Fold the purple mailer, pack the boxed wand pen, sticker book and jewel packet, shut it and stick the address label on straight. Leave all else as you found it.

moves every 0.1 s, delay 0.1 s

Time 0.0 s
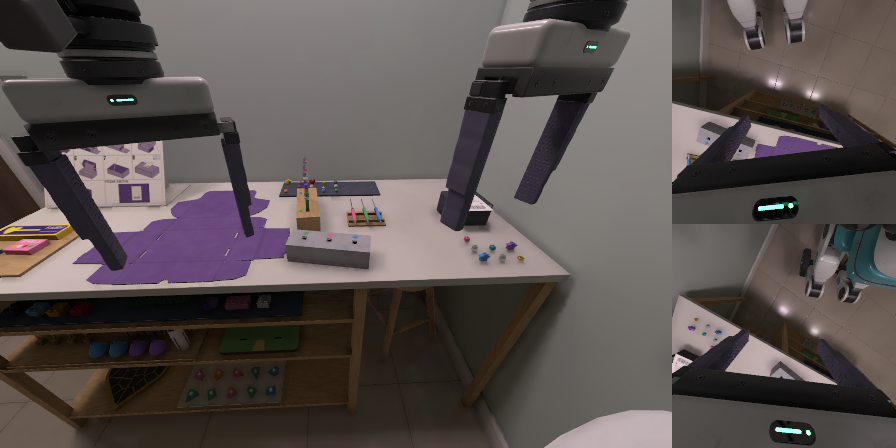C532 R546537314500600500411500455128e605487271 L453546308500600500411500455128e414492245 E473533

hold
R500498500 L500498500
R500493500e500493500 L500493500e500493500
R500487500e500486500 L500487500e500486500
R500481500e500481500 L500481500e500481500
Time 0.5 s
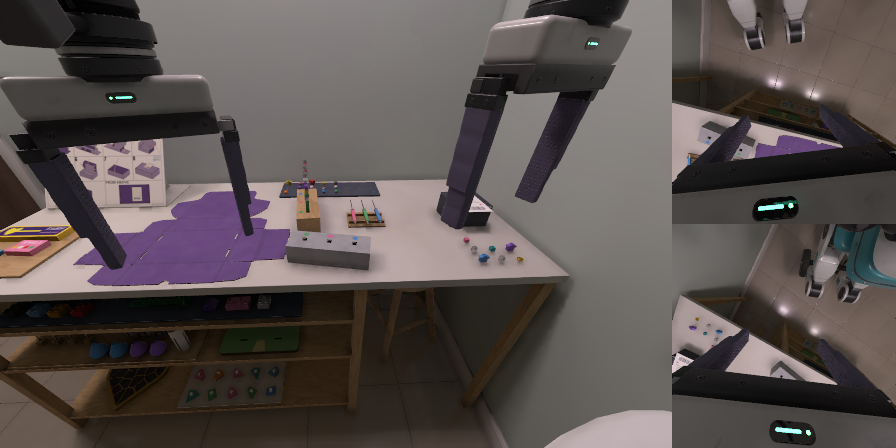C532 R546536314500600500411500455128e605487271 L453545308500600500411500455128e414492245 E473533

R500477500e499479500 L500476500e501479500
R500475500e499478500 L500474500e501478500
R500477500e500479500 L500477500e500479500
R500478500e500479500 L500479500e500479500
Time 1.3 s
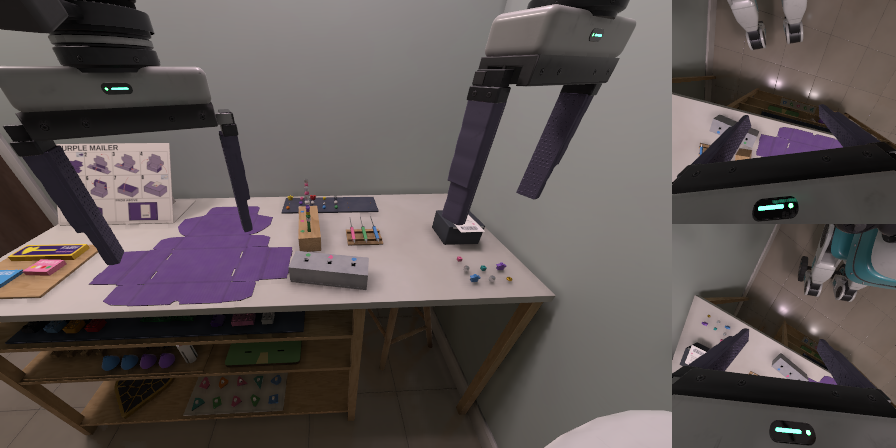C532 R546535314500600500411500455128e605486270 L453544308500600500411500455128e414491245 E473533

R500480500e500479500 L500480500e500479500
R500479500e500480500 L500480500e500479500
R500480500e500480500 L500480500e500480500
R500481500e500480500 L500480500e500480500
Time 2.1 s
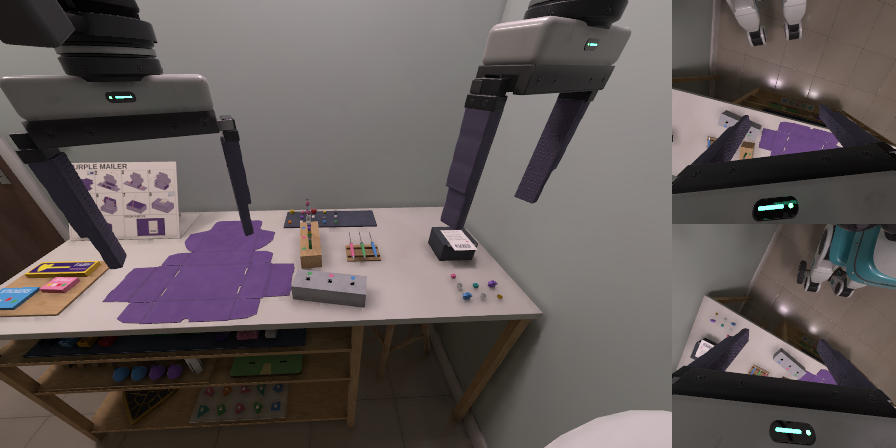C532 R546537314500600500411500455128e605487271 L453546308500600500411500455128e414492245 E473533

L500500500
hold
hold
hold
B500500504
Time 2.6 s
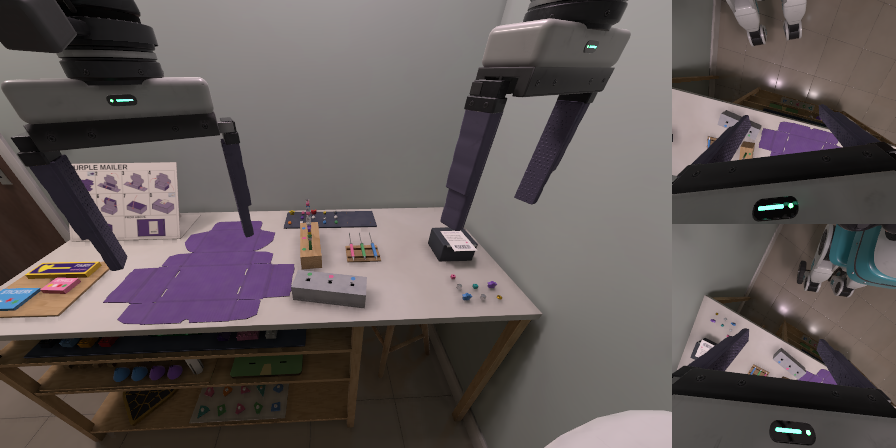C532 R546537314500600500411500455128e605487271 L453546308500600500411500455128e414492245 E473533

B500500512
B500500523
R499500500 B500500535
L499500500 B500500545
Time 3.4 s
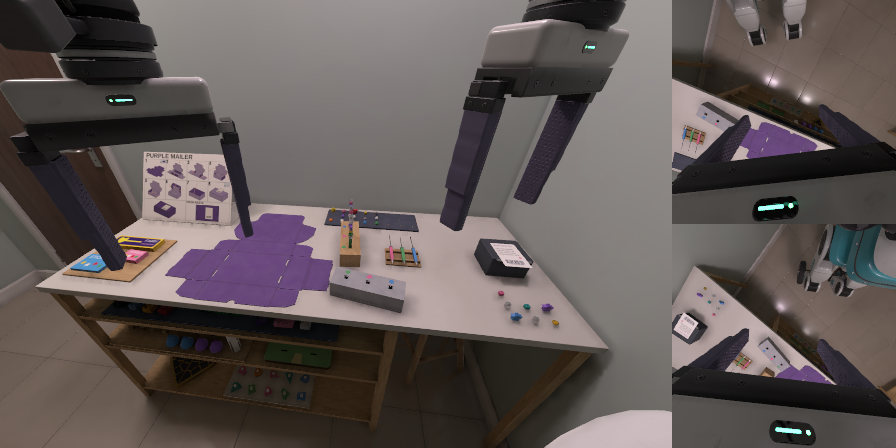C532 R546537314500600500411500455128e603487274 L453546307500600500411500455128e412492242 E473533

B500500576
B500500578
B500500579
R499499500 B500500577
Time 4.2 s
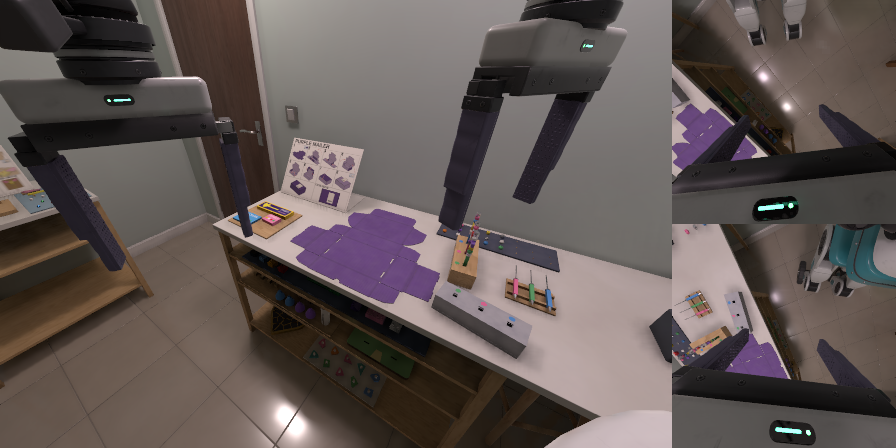C532 R546537314500600500411500455128e603486273 L453546307500600500411500455128e413492242 E473533

R501500500 B500500546
B500500536
B500500526
R501500500 L501500501 B500500515
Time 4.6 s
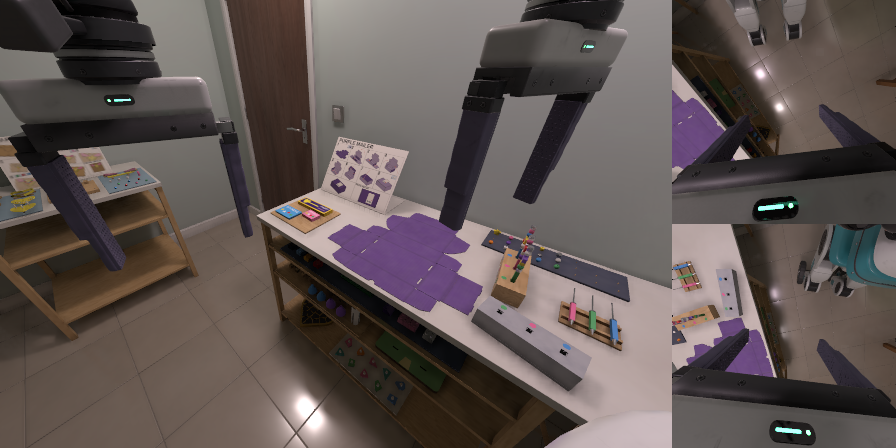C532 R546537314500600500411500455128e604487272 L453546307500600500411500455128e413492244 E473533

R501500499 B501500505
B506500500
R501500500 B514500499
B523500500
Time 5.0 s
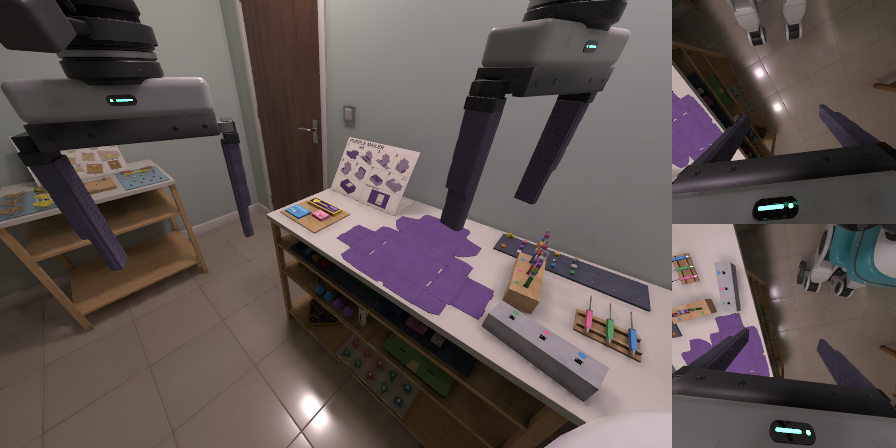C532 R546537314500600500411500455128e604487272 L453545308500600500411500455128e413492246 E473533

L499501502 B531500501
B538500501
B545500500
B552500500
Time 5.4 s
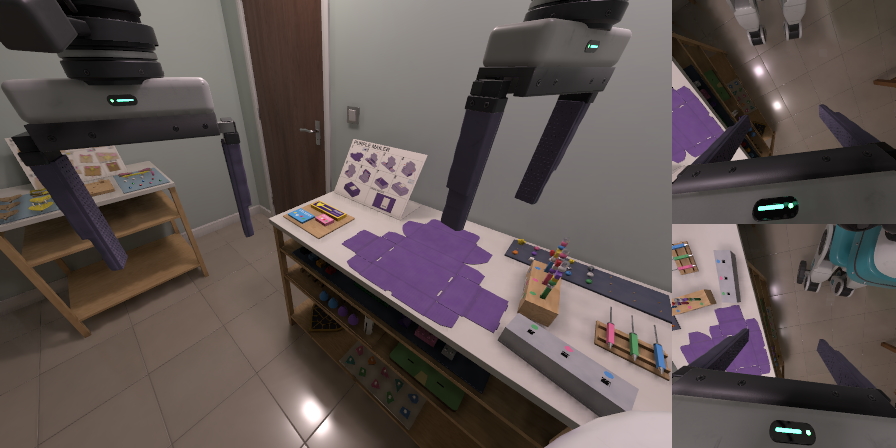C532 R546537314500600500411500455128e604487273 L453545308500600500411500455128e412492248 E473533

B557500500
B561500500
B565500500
B568500500
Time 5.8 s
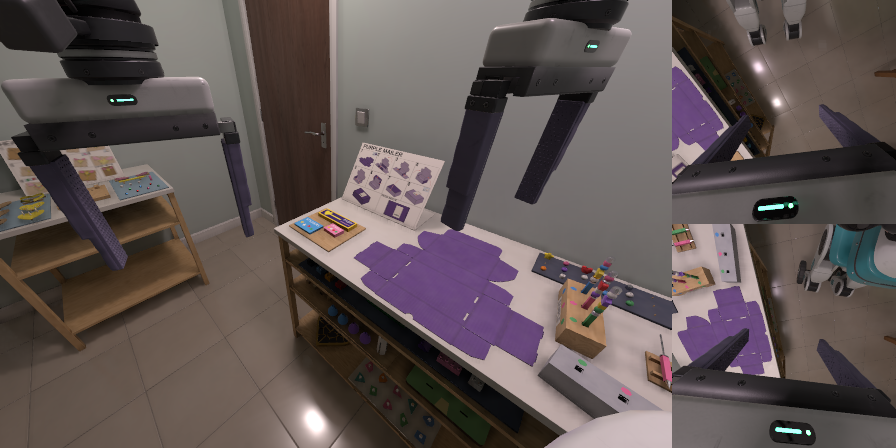C532 R546537314500600500411500455128e604487274 L453546308500600500411500455128e412492248 E473533

B570500500
B570500500
B570500501
R500500500 B569500501
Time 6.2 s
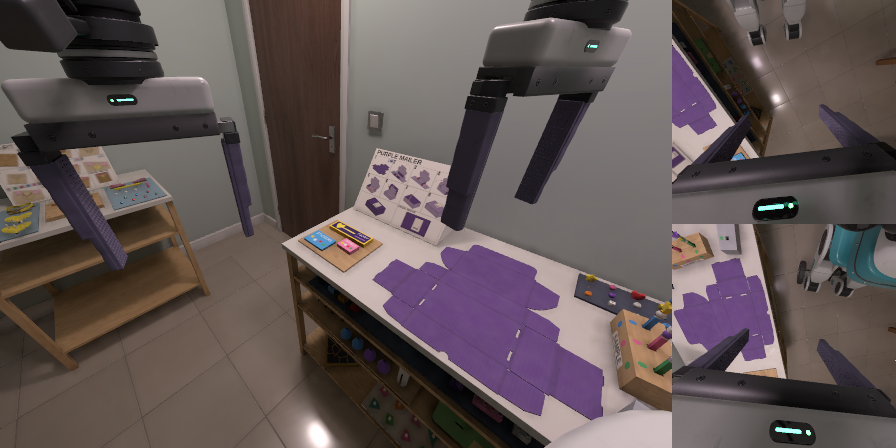C532 R546537314500600500411500455128e603487274 L453546308500600500411500455128e412492248 E473533

B567500500
B564500500
B560500500
B555500500
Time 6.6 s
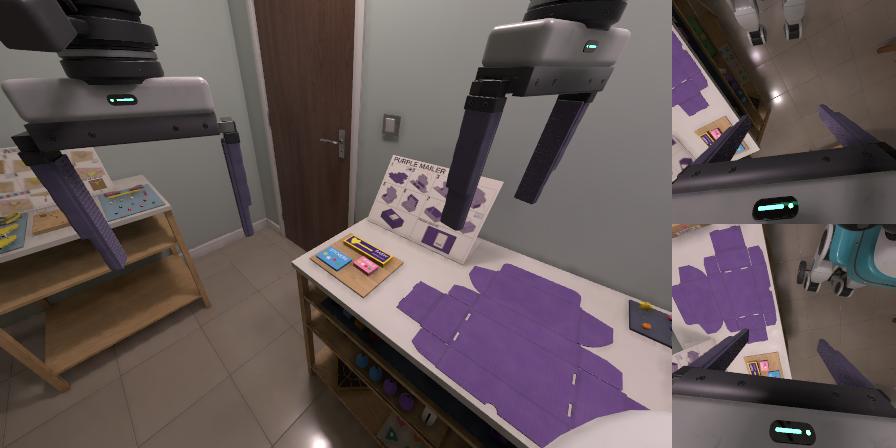C533 R546537314500600500411500455128e604487273 L453546308500600500411500455128e412492248 E473533

B549500500
B542500500
B535500500
B528500500
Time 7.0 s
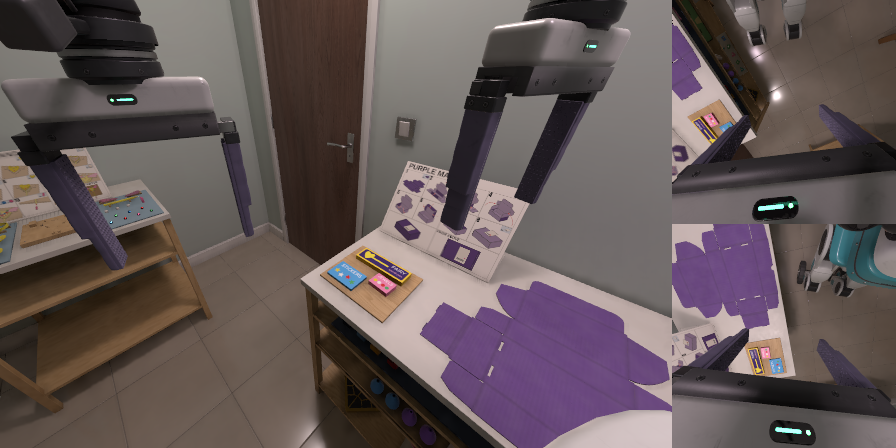C533 R546537314500600500411500455128e605487272 L453546308500600500411500455128e413492246 E473533

B520500500
B512500500
hold
B500500495
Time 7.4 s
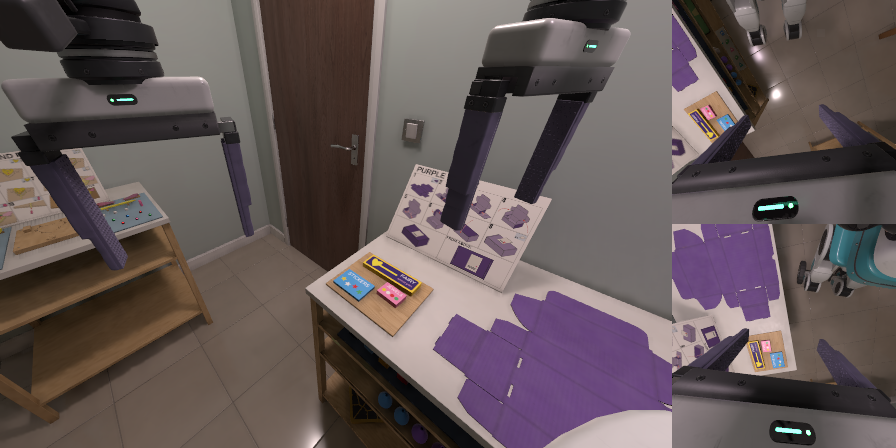C533 R546537314500600500411500455128e605487271 L453546308500600500411500455128e414492245 E473533

B499500487
B500500478
B501500470
R501500500 B501500462
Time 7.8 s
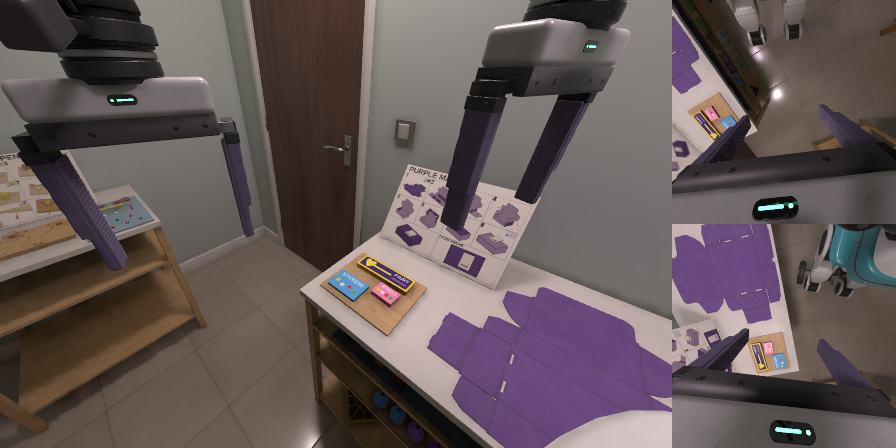C532 R546537314500600500411500455128e606487270 L453546308500600500411500455128e414492246 E473533

L501500500 B500500455
B500500448
B500500442
B500500436
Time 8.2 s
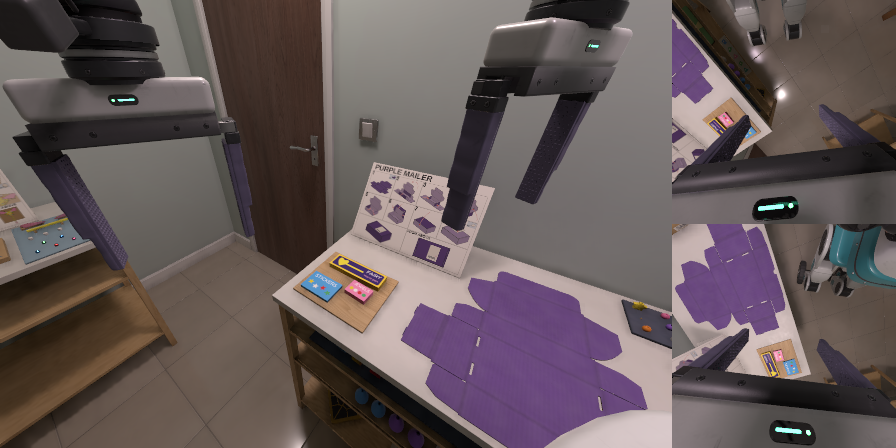C532 R546537314500600500411500455128e607487268 L453546308500600500411500455128e415492247 E473533

B500500431
R501500499 L501499500 B500500427
B500500423
B500500420
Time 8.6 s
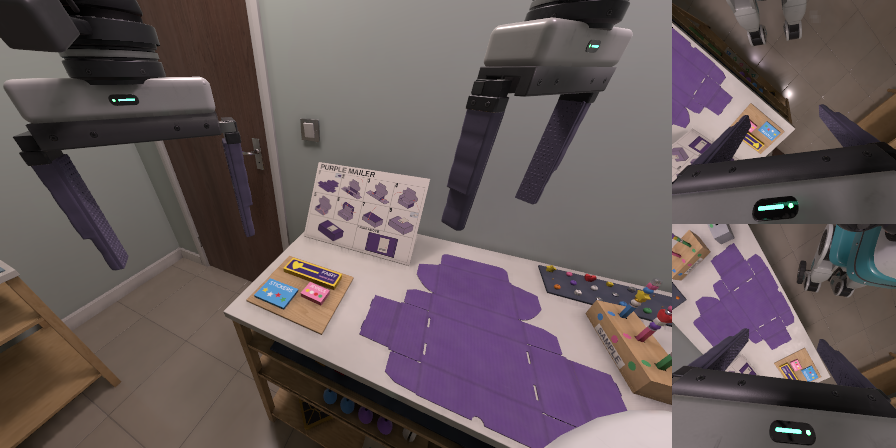C532 R546537313500600500411500455128e607487267 L453545308500600500411500455128e415492248 E473533

B500500419
B500500418
R500500500 B500500418
B500500418
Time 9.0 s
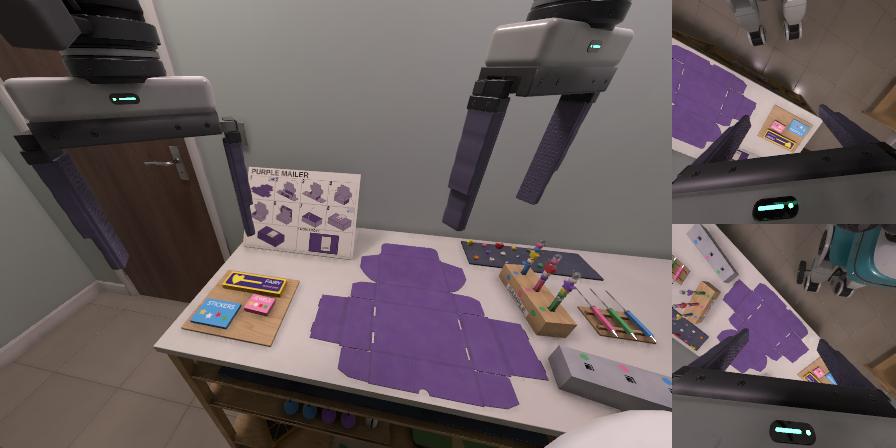C532 R546537313500600500411500455128e608487267 L454545308500600500411500455128e415492248 E473533

B500500420
B500500423
B500500426
B500500430
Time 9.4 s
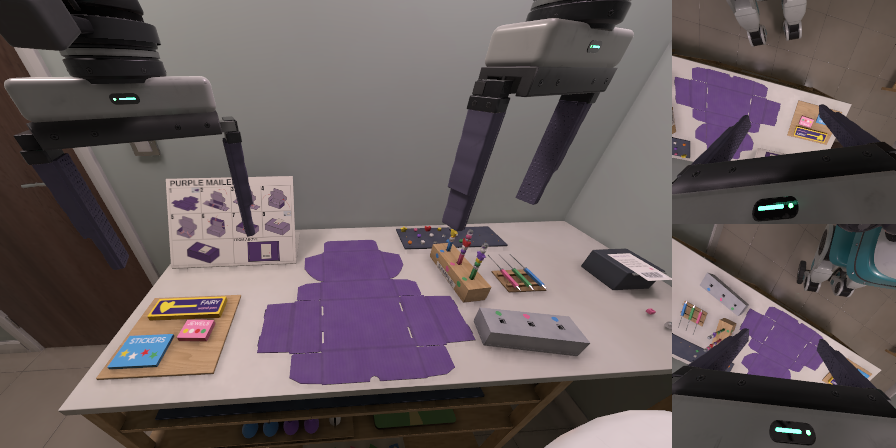C532 R546537313500600500411500455128e607487268 L453545308500600500411500455128e415492248 E473533

B500500434
B500500440
B500500446
R499500500 B500500453
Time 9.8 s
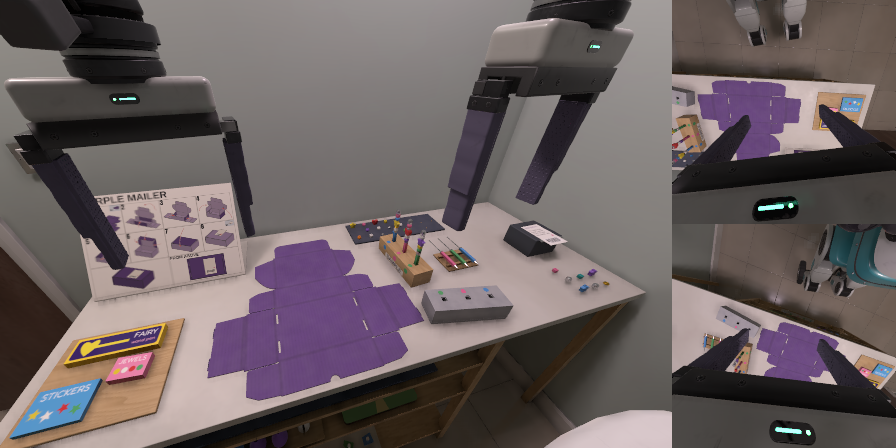C532 R546537313500600500411500455128e607487269 L453545308500600500411500455128e415492247 E473533

L499500500 B500500460
B500500468
B500500476
B500500484
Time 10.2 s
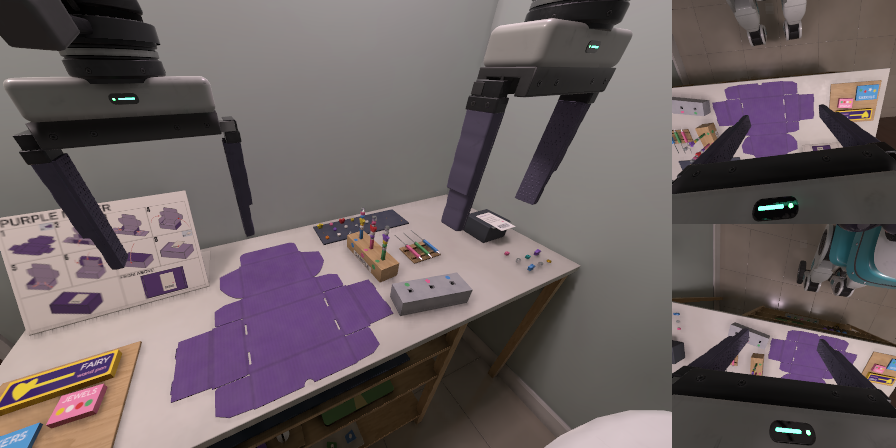C532 R546537314500600500411500455128e606487270 L453545308500600500411500455128e414492246 E473533

R499500501 L499500499 B500500492
hold
R499500500 L499500500
hold
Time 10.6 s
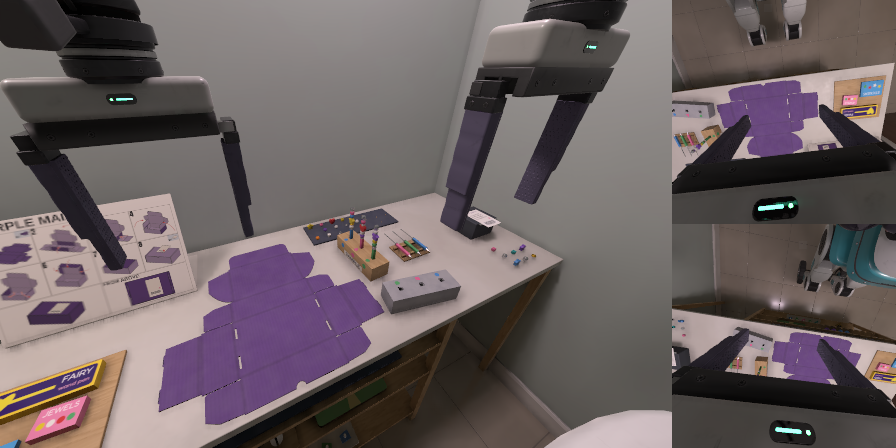C532 R546537314500600500411500455128e605487271 L453545307500600500411500455128e414492245 E473533

hold
hold
E512507
E538522
E569540
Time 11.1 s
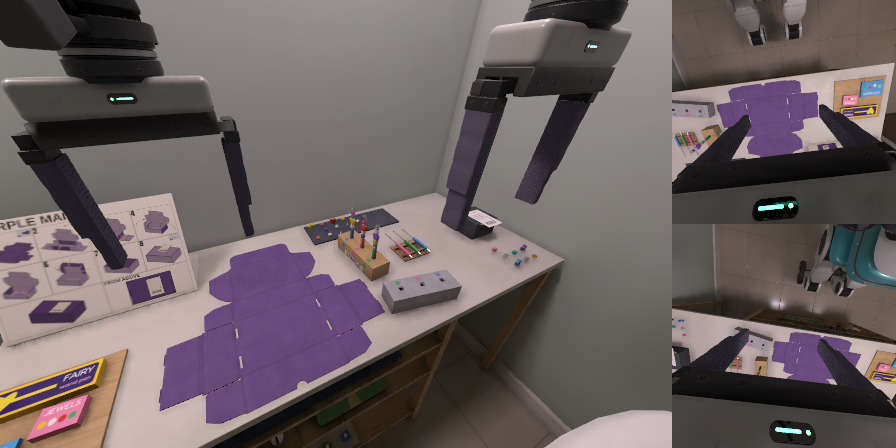C533 R548536313500600500410500457128e606486268 L455545309500600500410500457128e414491247 E475533

E590552
E589552
E567539
hold
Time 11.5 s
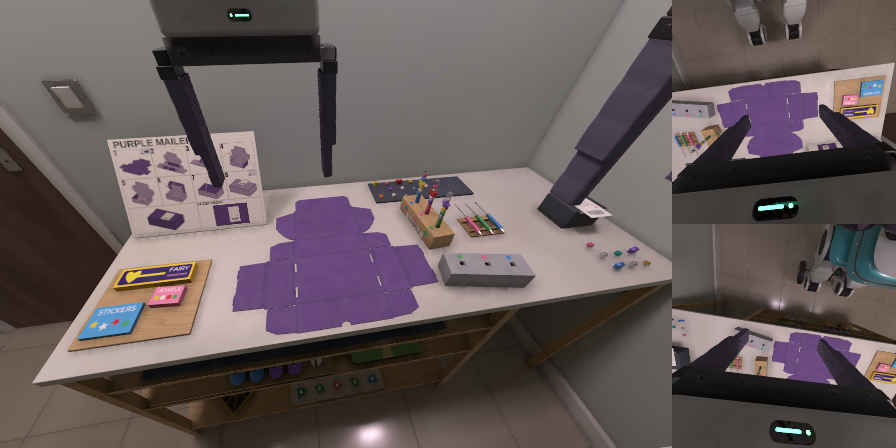C545 R575532292500600500400500491128e614482230 L486541321500600500400500491128e426487277 E495545

hold
hold
hold
hold
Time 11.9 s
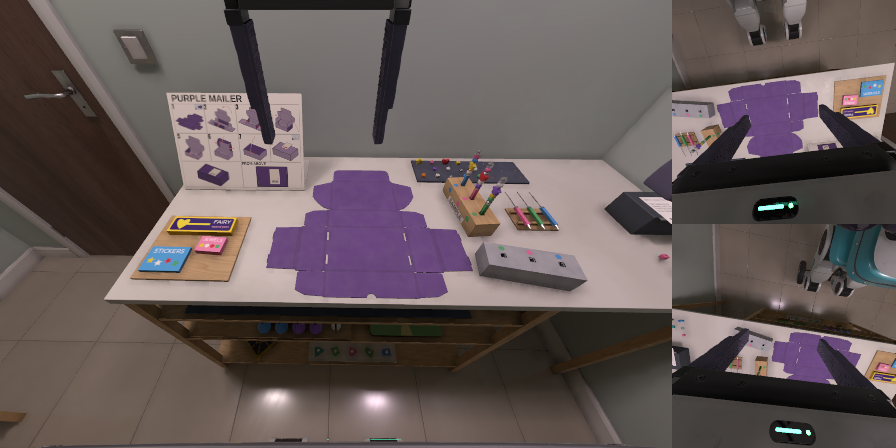C548 R580531286500600500400500500128e614481221 L494539322500600500400500500128e431486284 E500548

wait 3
L500502500
L501505500499499498500
L501509500498499497500e493510507
L502512500497498496500e491515510
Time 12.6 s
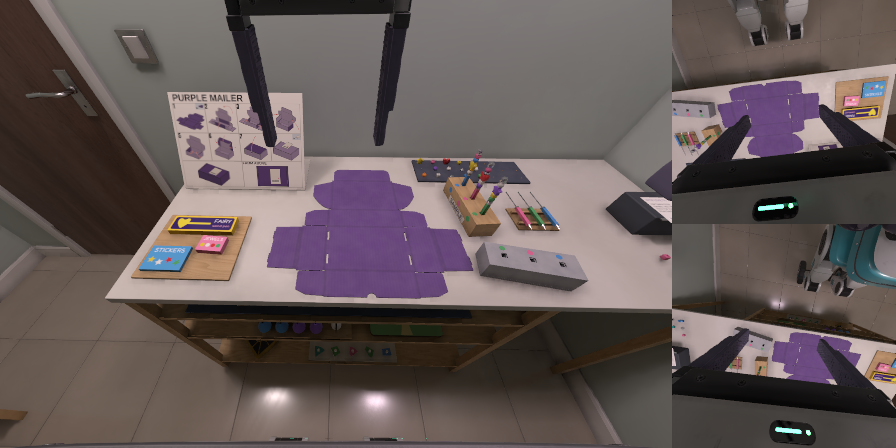C548 R580531286500600500400500500128e614481221 L495541322502600498400502499128e429488285 E500548

L502514500497497495500e489518512
L502516500497497494500e486521512
L502519500496496493500e484525513
L502520500495494492500e482530513
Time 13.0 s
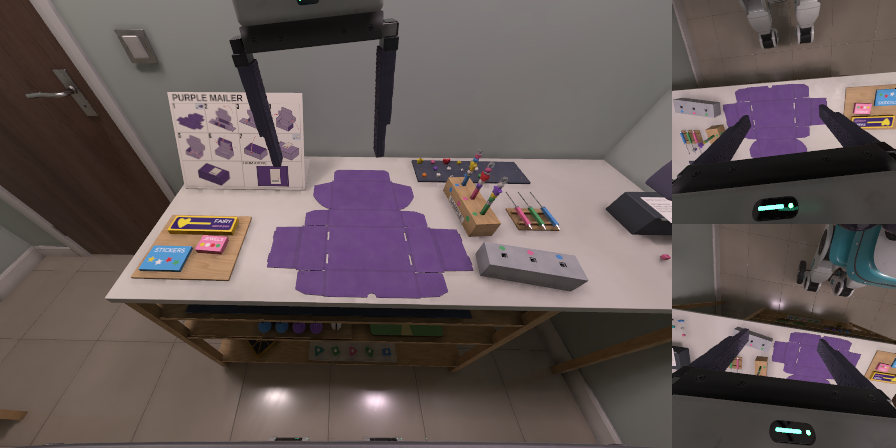C548 R580531286500600500400500500128e614481221 L495549322511599494401511494128e424497290 E500548

L502521500495493491500e480534512
L501522501495492490500e478537510
L499522502495491489500e476540508
L497522503495489489500e475543505
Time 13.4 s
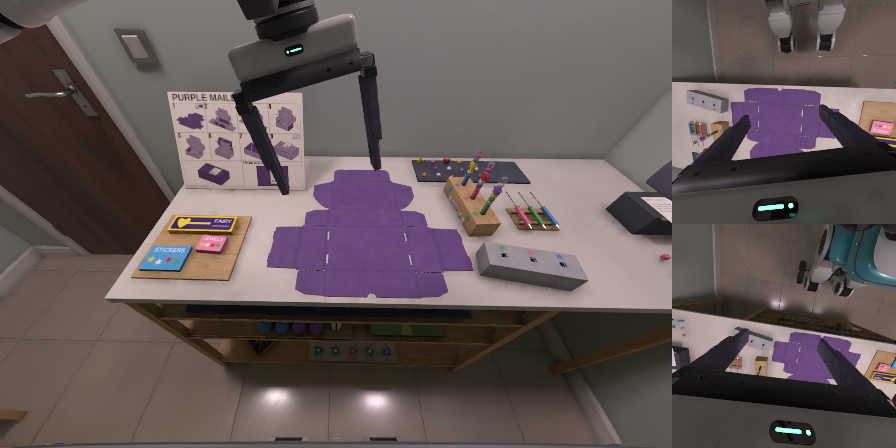C548 R580531286500600500400500500128e614481221 L496558322527596489405525480128e414513295 E500548

L495522504495487489500e474545501
L492522505495485489500e472547496
L489522506495483489500e472548492
L485522508495481490500e473547487
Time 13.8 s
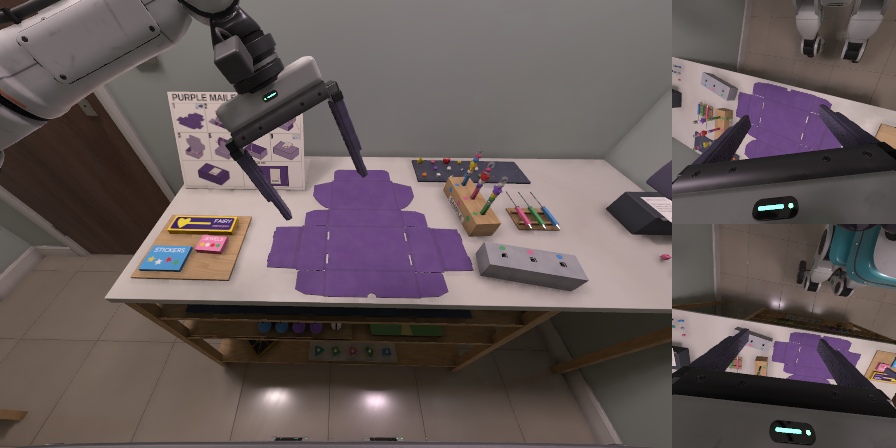C548 R580531286500600500400500500128e614481221 L492567324545589490417537458128e402533293 E500548

L481522509495480491500e473546482
L477522509496479492500e474543478
L474522509497478493500e473538473
L470522509497478494500e475535470
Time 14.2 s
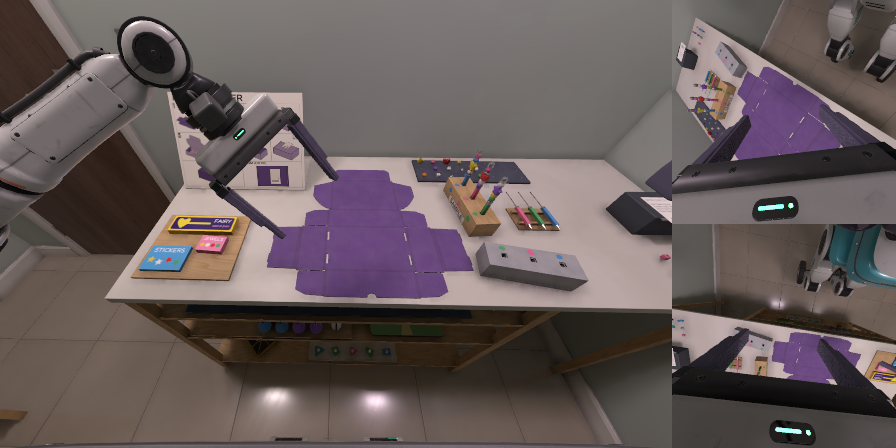C548 R580531286500600500400500500128e614481221 L483577328557582502441543432128e390551283 E500548

L467522508497478495500e476531467
L464521507498478497500e477524466
L462519506498479499500e479518466
L462518504499480499500e481514466
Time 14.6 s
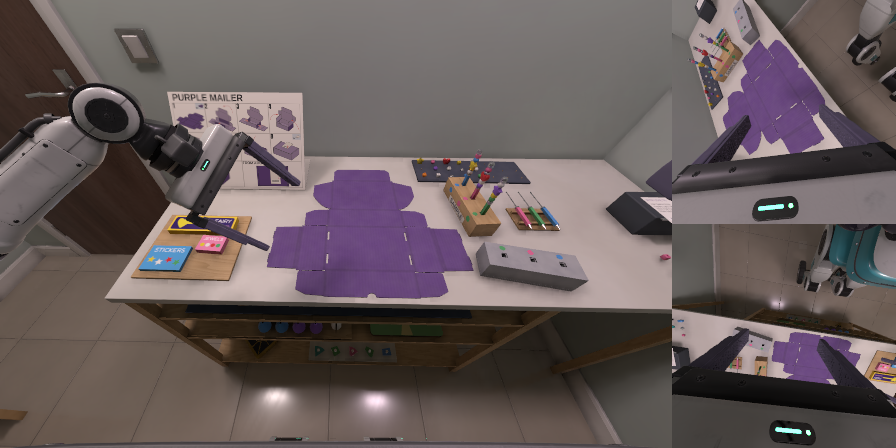C548 R580531286500600500400500500128e614481221 L467586332558579519469543416128e380563269 E500548

L463516501499481500500e482510466
L464514499500482502500e484506469
L466511499501484503500e486502472
L469510498501486503500e488500474
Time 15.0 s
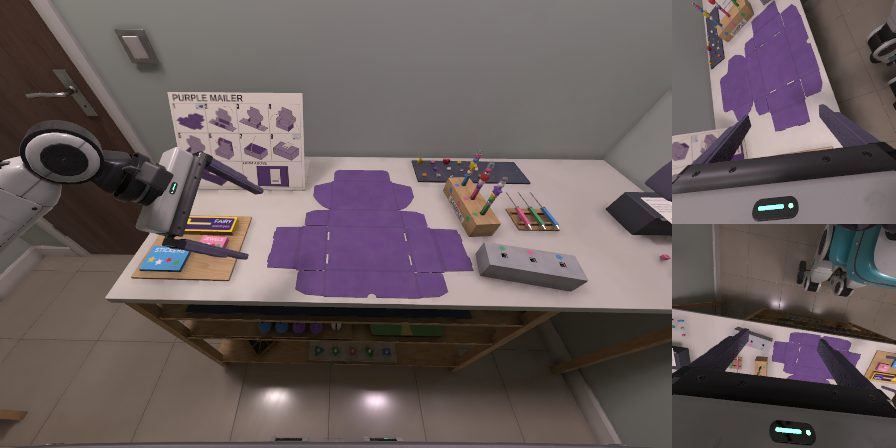C548 R580531286500600500400500500128e614481221 L451592332550580534492543410128e373566254 E500548

L472507497501488503500e490498477
L475506497501490503500e491497480
L479504497501491503500e492496484
L483502497501493502500e494496487
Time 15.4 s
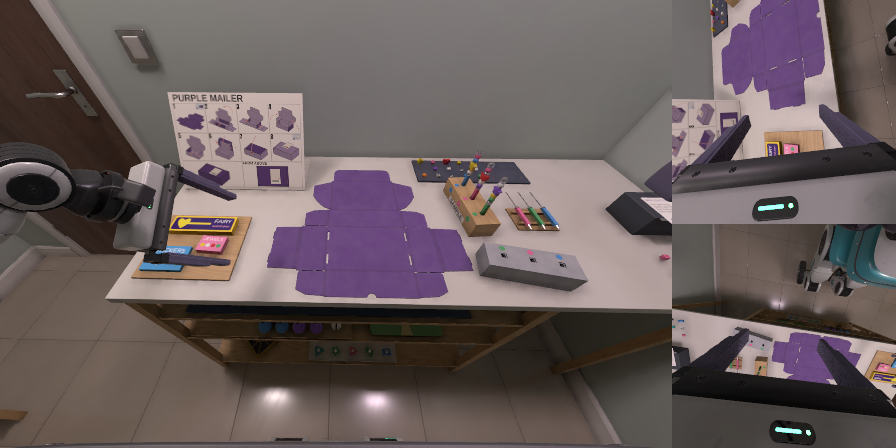C548 R580531286500600500400500500128e614481221 L440595330540581543505545411128e369564245 E500548

L487501497501495502500e495496489
L490502498501496502500e497496492
L494501499
L497500499500499500500
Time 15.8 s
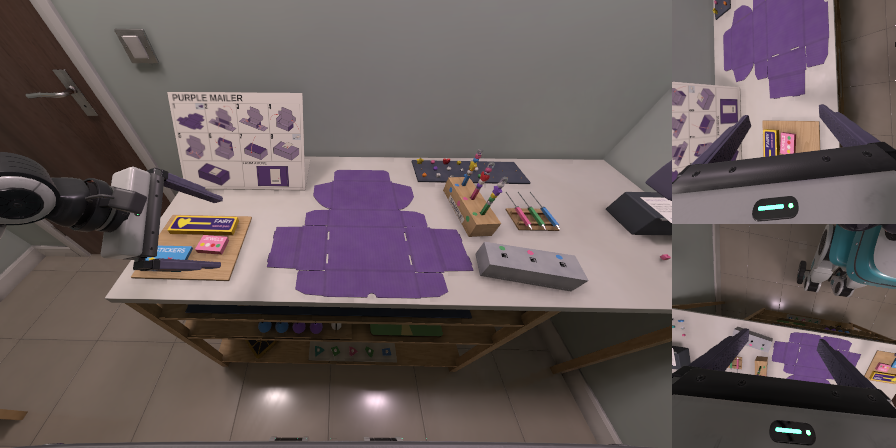C548 R580531286500600500400500500128e614481221 L436595329536581547509547412128e367563241 E500548

hold
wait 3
R499501501500501501500
R496502502501503503500
R493504504502506506500
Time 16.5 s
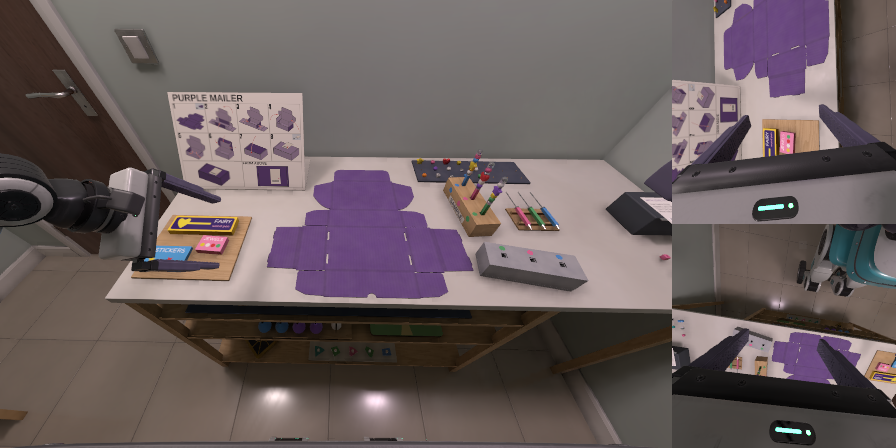C548 R580531286499600500400499501128e614481221 L436595329536581547510546412128e367562241 E500548

R490506506502509509500e505506496
R487507508502511512500e505507495
R483507510502514515500e508509494
R479506512502517518500e510512494
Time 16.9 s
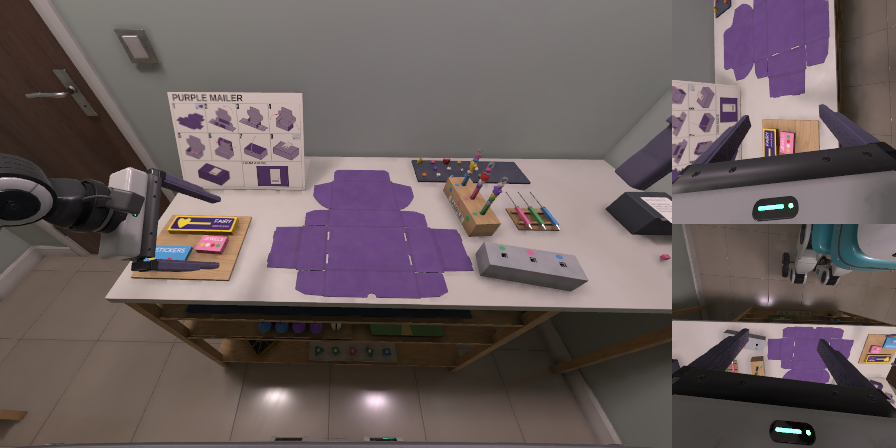C548 R575533289484599505403484515128e617484219 L436595329536581547510546412128e367562241 E500548

R477505514501520521500e511514494
R475502517500523524500e512516493
R473498520498525527500e513518493
R472494522496527531500e513520494
